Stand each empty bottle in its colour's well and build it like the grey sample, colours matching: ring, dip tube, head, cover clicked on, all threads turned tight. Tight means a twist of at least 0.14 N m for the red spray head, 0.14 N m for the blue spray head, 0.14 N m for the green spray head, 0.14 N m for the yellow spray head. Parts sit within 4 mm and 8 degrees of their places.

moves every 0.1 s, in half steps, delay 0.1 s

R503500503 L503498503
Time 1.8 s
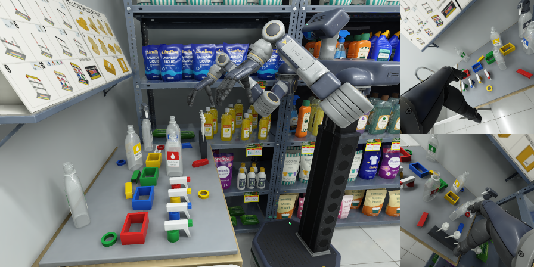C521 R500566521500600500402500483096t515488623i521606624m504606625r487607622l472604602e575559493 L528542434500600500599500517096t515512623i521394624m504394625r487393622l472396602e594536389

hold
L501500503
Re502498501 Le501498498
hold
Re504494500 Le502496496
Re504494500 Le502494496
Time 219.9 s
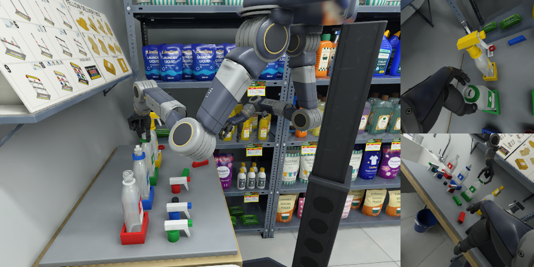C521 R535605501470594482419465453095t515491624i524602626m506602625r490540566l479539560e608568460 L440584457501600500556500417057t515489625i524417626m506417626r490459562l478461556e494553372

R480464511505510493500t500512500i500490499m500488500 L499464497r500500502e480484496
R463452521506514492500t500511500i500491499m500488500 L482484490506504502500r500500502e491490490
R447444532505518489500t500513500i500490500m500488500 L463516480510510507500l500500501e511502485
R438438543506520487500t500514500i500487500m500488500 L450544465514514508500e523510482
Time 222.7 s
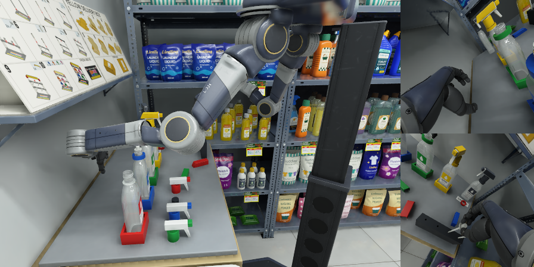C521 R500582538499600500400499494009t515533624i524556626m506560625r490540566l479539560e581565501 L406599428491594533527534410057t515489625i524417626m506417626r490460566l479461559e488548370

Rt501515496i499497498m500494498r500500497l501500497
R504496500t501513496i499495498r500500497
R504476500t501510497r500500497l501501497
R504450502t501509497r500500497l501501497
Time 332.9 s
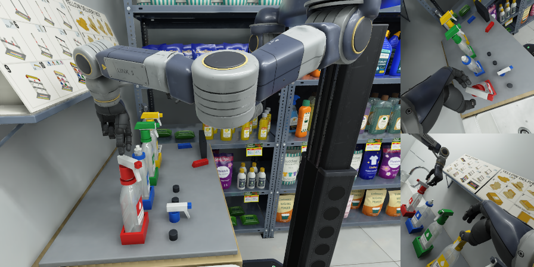C521 R468553496454577455445436447027t515526625i524567626m507568625r490540566l479539559e558567496 L445562382508596473527472408037t515479625i524427625m506427626r490460563l478461557e508514328

L499498497500396500500r500500502
L501498498500396500500l500500502
L502500496500396500500r500500501l500500501e502494494
L502500496500398500500
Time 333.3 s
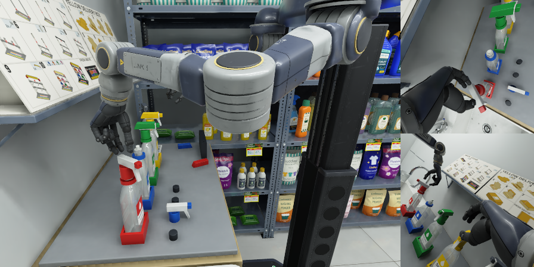C521 R468553496454577455445436447027t515526625i524567626m507568625r490540566l479539559e558567496 L446562381525596486584472453037t515479625i524427625m506427626r490460566l479461559e512514323

L502498496500398500500
L502498496500396500500e483494519
L502498496500396500500
L503498497500398500500
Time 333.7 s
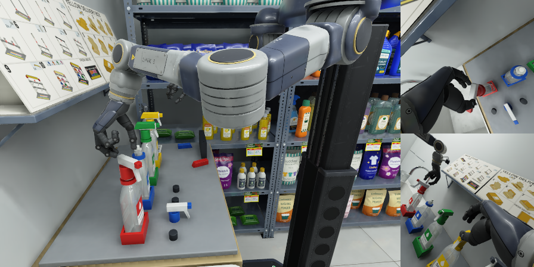C521 R468553496454577455445436447027t515526625i524567626m507568625r490540566l479539559e557567496 L446562381527596507593472525037t515479625i524427625m506427626r490460566l479461559e510513325

L505500498500408500500e476500535
L503500497500422500500
L503498497500454500500
L504500500500484500500
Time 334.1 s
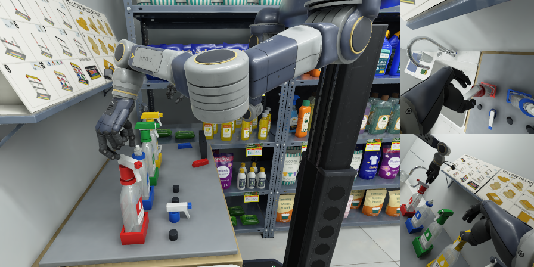C521 R467553496454577455445436447027t515526625i524567626m507568625r490540566l479539559e558567496 L445562382518596522560472575037t515479625i524427625m506427626r490460566l479461559e506513331

hold
hold
L501516498499496502500t500494500i500504500m500505500
L501532498499492502500t500493500i500505500
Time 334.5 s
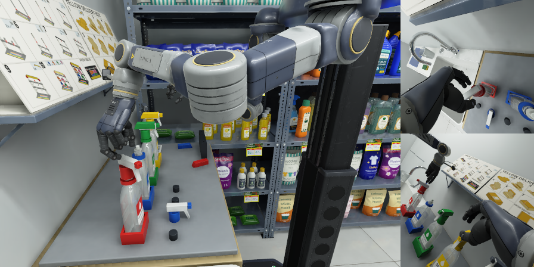C521 R468553496454577455445436447027t515526625i524567626m507568625r490540566l479539559e558567496 L445563381516596522557472577037t515479625i524428625m506427626r490460566l479461559e505514332

L503534499t500493500i500505500m500506500
L503526499500498500500t500494500i500505500m500506500
L503516499t500494500i500505500m500506500
L503508499500504500500t500494500i500505500m500506500
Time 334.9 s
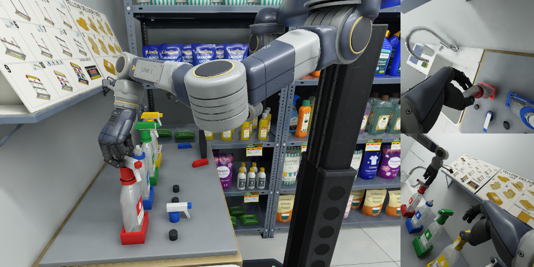C521 R467553496454577455445436447027t515526625i524567626m507568625r490540566l479539559e558567496 L445569381515596523554473579021t515470625i524434625m506435626r490460566l479461559e506517333

L503502499500524500500t500494499i500505500m500503500e505494489
L502500501500550500500t500496499i500501500m500501499
L501500503502578501500t501486495i499505498m500505497r500500499l500500499
L501502503500596500500t501476491i498511496m500510495r500500497l501500497e522492464
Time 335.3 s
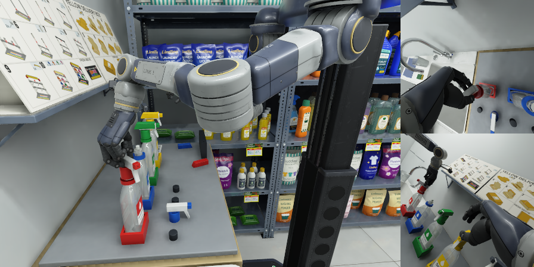C521 R468553496454577455445436447027t515526625i524567626m507568625r490540566l479539559e558567496 L445570381521596518573473562016t516468625i524437626m506438625r490460566l479461559e507517331

L501500503500604500500t502470487i498515494m499513494
L501500503500608500500r500500497l501499497
L503500503500608500500i498514495r500500497l501500497e515498480
L506498502500606500500r500500497l500500498
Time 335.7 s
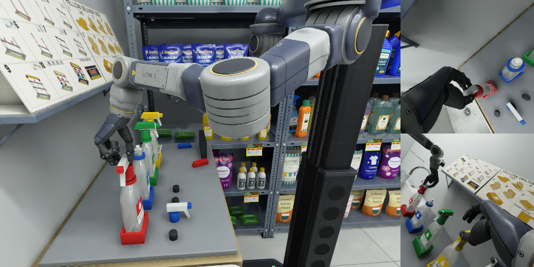C521 R468553496454577455445436447027t515526625i524567626m507568625r490540566l479539559e558567496 L445570382527596497596472492014t515467625i524438625m506438625r490460562l479461556e511516324

L506498502500606500500r500500497l500500498
L506500502500608500500e493504510
L506500502500608500500r500499497l500499498
L506500501500608500500
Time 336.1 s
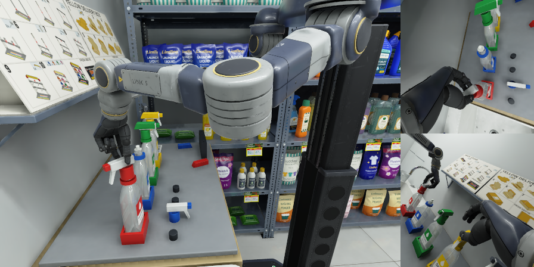C521 R467553496454577455445436447027t515526625i524567626m507568625r490540566l479539559e557567496 L445570382517596479561473425014t515466624i524438625m506438625r490460559l479461553e512516324

L506500501500608500500e470488535
L507500499498608499500r499499499l500499499
L507500499497608501500
L507500499500606500500
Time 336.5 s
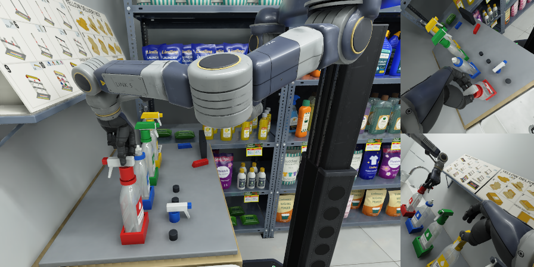C521 R468553496454577455445436447027t515526625i524567626m507568625r490540566l479539559e558567496 L446571382497596473488472405014t515466624i524438625m505438625r490459557l478459552e507515330

L506500496500596500500r500499499l500499499e469482546
L504498495499580502500
L503498497499548502500
hold
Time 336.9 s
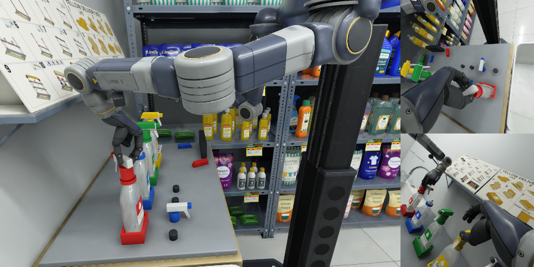C521 R467553496454577455445436447027t515526625i524567626m507568625r490540566l479539559e558567496 L446571382481596481433473431014t515466624i524438625m505438625r490458556l478458551e501512339

hold
hold
Lt501485495i499507498m500507498
L503496499t501500500i500501500m500501500
L503494499t500501500i500499500m500499500
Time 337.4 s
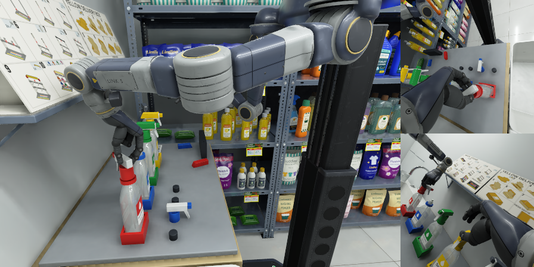C521 R468553496454577455445436447027t515526625i524567626m507568625r490540566l479539559e558567496 L446571382480596481431473433014t515467625i524437625m506438625r490458556l478458551e501512340

L503492499t500502500i500497500m500497500
L503480497500502500500t500502500i500496500m500496500
L503468497500498500500t500509499i500492500m500492500r500501502l500501501
L503466499500476500500t500510499i500491500m500492500r500503503l501503503
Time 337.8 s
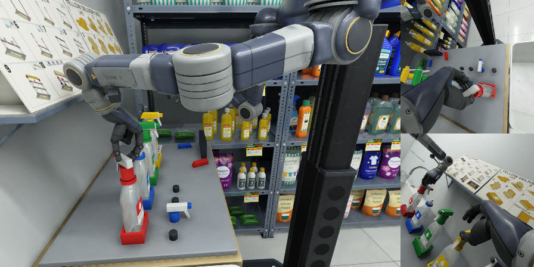C521 R467553496454577455445436447027t515526625i524567626m507568625r490540566l479539559e558567496 L446567381480596481430473434022t516470625i524433625m506434625r490458556l478458551e501511339

L502472501500452500500i499495500r500501506l500501504e506488481
L499482502500426500500r500500504l500501503
L500494500500406500500r500500503l500499504
L500500500500398500500m501500500r500500502l501501504
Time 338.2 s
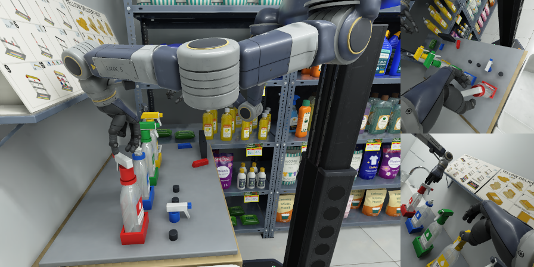C521 R468553496454577455445436447027t515526625i524567626m507568625r490540566l479539559e558567496 L445563382490596474465472411037t515479624i524427625m506427625r490460562l478460555e502509335

L498498499500398500500r500500502l501501504e527508462
L499498497500398500500r500500502
L499498497500396500500r500500502
L501500498502396501500r500500502e517494475
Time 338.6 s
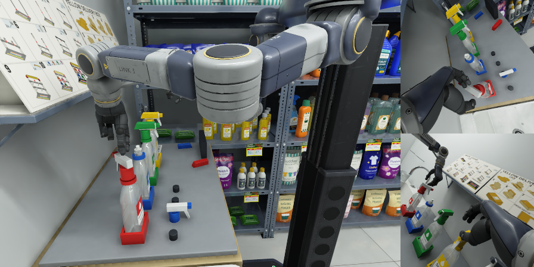C521 R468553496454577455445436447027t515526625i524567626m507568625r490540566l479539559e558567496 L445563381511596474537472411038t515480624i523427625m507427625r490460564l479461559e508512326

L501500498502396501500
L502498496500396500500
L501498498500398500500
L500498496500398500500e490488509
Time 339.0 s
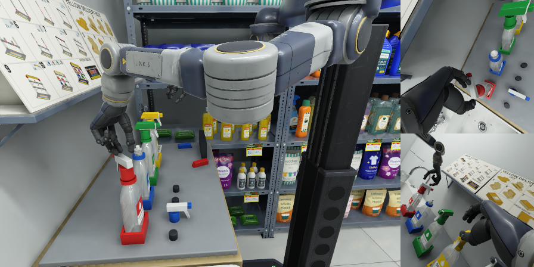C521 R468553496454577455445436447027t515526625i524567626m507568625r490540566l479539559e558567496 L446563381526596489589472463038t515480624i523427625m507427625r490460566l479461560e512511322

L502500496500396500500
L503500497500396500500e478494525
L505500498502398501500
L503498497500408500500e478502532
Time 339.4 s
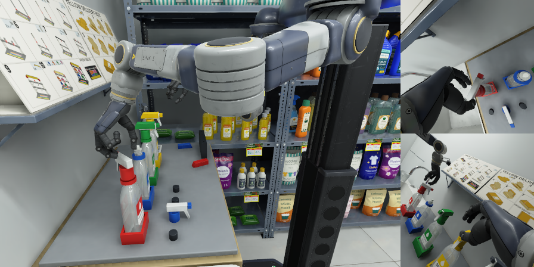C521 R468553496454577455445436447027t515526625i524567626m507568625r490540566l479539559e558567496 L446563381525596510589473536038t515480624i523427625m507427625r490460566l479461560e509509325

L503498497500422500500
L503498497500454500500
L503500499500484500500
hold
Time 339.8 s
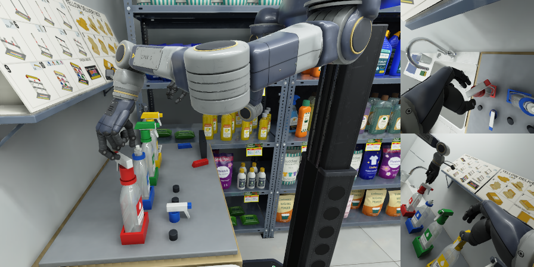C521 R467553496454577455445436447027t515526625i524567626m507568625r490540566l479539559e558567496 L445563381518596521564473572038t515480624i523427625m507427625r490460566l479461560e505510330

hold
L503516499500504500500t500497500i500504500m500504500
L503532499t500496500i500505500m500505500e502510501
L503534499500504500500i500505500m500505500e502510501
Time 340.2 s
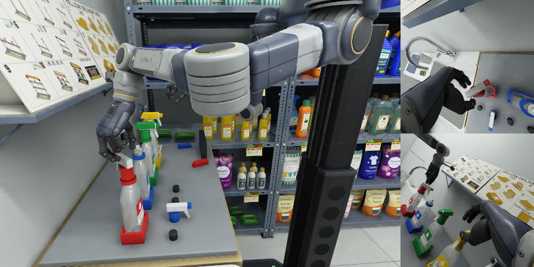C521 R468553496454577455445436447027t515526625i524567626m507568625r490540566l479539559e558567496 L445565381518596520565473571034t516478624i523429625m507429625r490460566l479461560e505511330

L503528499500502500500t499497500i500505500m500505500
L503518499i500505500m500505500
L503508499500504500500t500497500i500505500m500505500
L503500499500524500500t500497500i500505500m500505500
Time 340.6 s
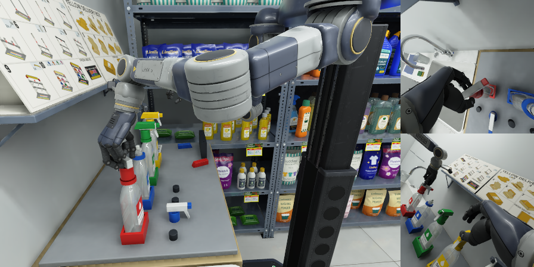C521 R467553496454577455445436447027t515526625i524567626m507568625r490540566l479539559e557567496 L445571381519596520566472570024t515475624i523435625m507436625r490460566l479461560e506513330

L502498501500550500500t500497500i500505500m500505500
L501498503500578500500t500497501i500505500m500505500e516490474
L501500503500598500500t500501500i500500499m500505500
L504500502500606500500i500500499m500505500
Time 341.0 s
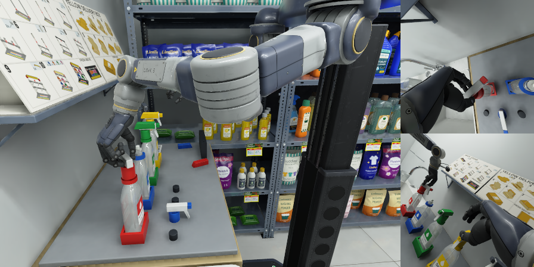C521 R468553496454577455445436447027t515526625i524567626m507568625r490540566l479539559e558567496 L445571381526596510590472535018t515473625i524439626m507442625r490460566l479461560e508512327

L505500504502606501500t500497500i500502500m500501500e518500477
L503498503502608501500t500485497i499508499m499503498r500500499l500500499
L503498503500608500500t501475493i498512497m499507496r500500497l500500497
L506500502500608500500t502469488i497516493m499512493l501500497
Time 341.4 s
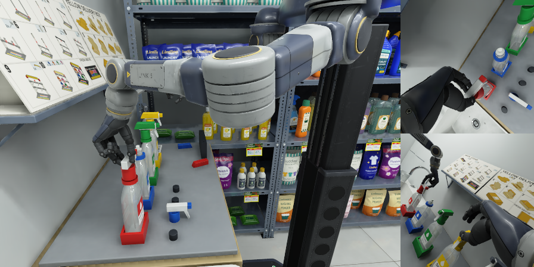C521 R468553496454577455445436447027t515526625i524567626m507568625r490540566l479539559e558567496 L445571381525596488587472459016t516472625i524439626m506443625r490460565l479461559e512512322

L506500502499608502500t502471489m499513493r500500497e489504515
L506500501499602502500t502470489i498516494m499514493r500500497l501499497
L507500499500594500500
L507500499500584500500r500500497l500500498
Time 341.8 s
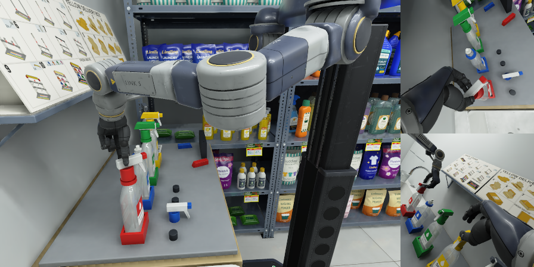C521 R467553496454577455445436447027t515526625i524567626m507568625r490540566l479539559e558567496 L445571382509596474534473410015t515471625i524440625m506443625r490460561l479460555e510514325

L507500499498576499500r500499497l500500498e476490531
L507500499498572499500
L505500498497570501500
L505500498497566501500r500499498l500499498
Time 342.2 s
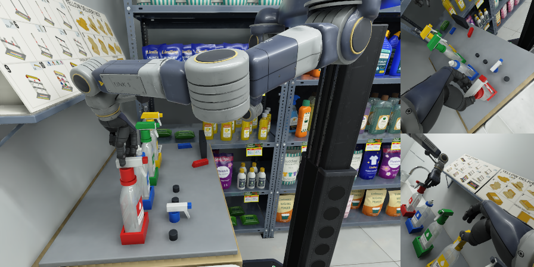C521 R468553496454577455445436447027t515526625i524567626m507568625r490540566l479539559e558567496 L446571382494596473480473406015t518472625i525440626m506444625r490459558l479460553e506513331

L504500495498556499500
L504500495500532500500t497469488m499511494
Lr499499499l500499499
Lt494469488i497517493m499509495
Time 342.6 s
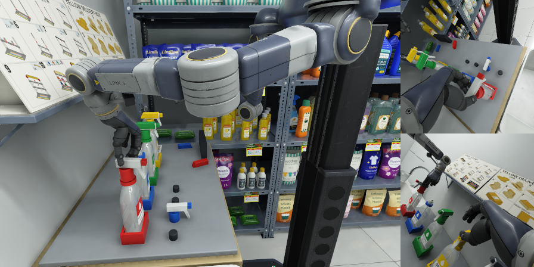C521 R467553496454577455445436447027t515526625i524567626m507568625r490540566l479539559e558567496 L446571382486596477452473417015t521472625i524439626m506446624r490458556l478459551e503513336

L503500497498502499500
hold
hold
L502498496497486501500t495477492i498514495m500506496r500499500e500492496
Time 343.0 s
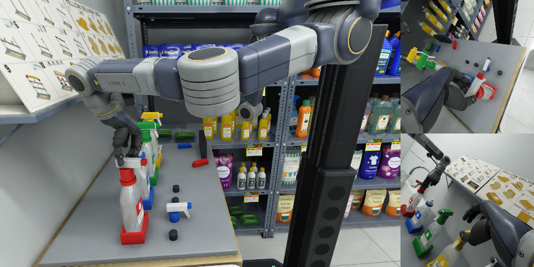C521 R468553496454577455445436447027t515526625i524567626m507568625r490540566l479539559e558567496 L446571382486596477452473417015t521472625i524439626m506446624r490458556l478458551e503513336

L501498498497474501500t498492498i499505499m500502499r500499500
L502498496497482501500t501501500i500499500m500499500r500501500
L503498499500494500500t501502500i500497500m500499500r500501500
L503498499t501503500i500496500m500497500
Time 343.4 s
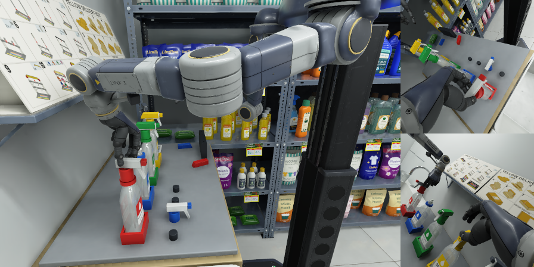C521 R468553496454577455445436447027t515526625i524567626m507568625r490540566l479539559e557567496 L446571381489596474463472411018t520474625i524438626m506445625r490458556l478458551e504512334

Lt501504500i500496500m500496500
Lt498509500i500489500m500484501r500500503l501502502
Lt496505500i499491500m500485501r500501503l500502505
Lt496502499r500501507l500501504
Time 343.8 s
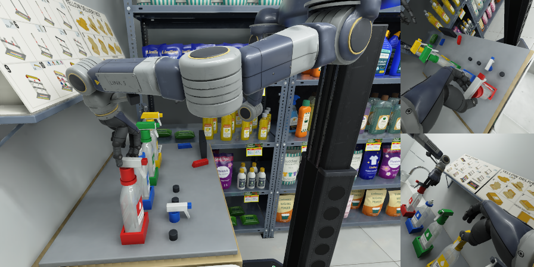C521 R467553496454577455445436447027t515526625i524567626m507568625r490540566l479539559e557567496 L445571382489596475463473411034t520480625i524430626m506434625r490458558l479460552e504512334

Lt497499499m500496500l500501506
hold
Lt499499500i500501499m500499500r500500502l501500504
Lt499500500r500500502
